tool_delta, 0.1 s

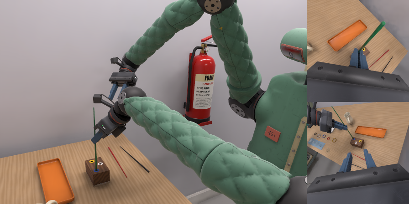R -146 328 998, -26 62 -74, -89 14 43, 35. L -179 400 762, -61 75 25, 38 0 92, 4. Camera 579, 1 32 95, 100 -3 0

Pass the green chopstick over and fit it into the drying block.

R500500500 L497500504500500500497
